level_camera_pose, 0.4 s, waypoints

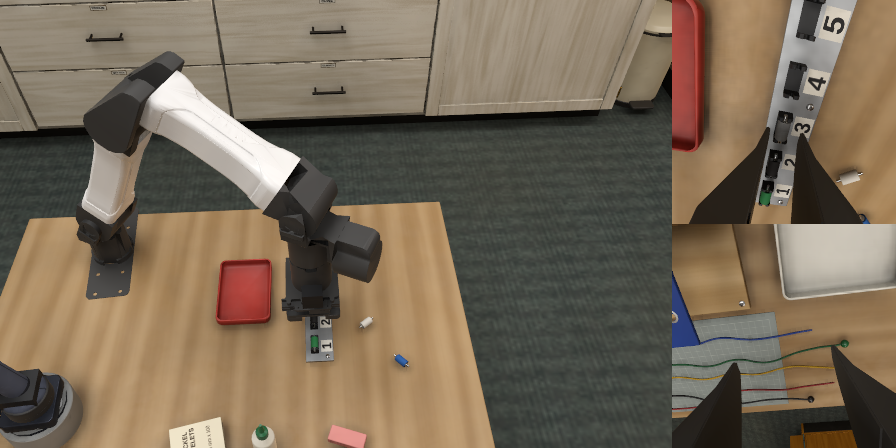R 22 695 119, 3 100 -1, -13 2 99, 75. L -40 789 561, 1 100 -1, 100 -1 6, 24. Camera 822, 0 75 66, 100 1 0
R505674280503600499487502599075 L490697390501600499600499506024

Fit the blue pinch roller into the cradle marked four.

L506693378516599493590489542024
